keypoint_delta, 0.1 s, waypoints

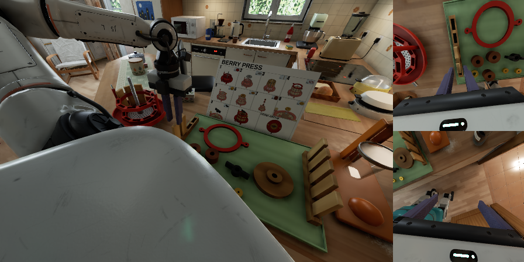R 369 124 -181, 0 100 0, 53 0 -85, 128. L -82 320 395, -1 100 0, 89 1 -45, 30. Base. Head 58 44. Camera 471, 0 69 72, 100 0 0

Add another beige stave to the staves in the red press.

R500500500 L499509500502500500502500500 B500500500 E499500
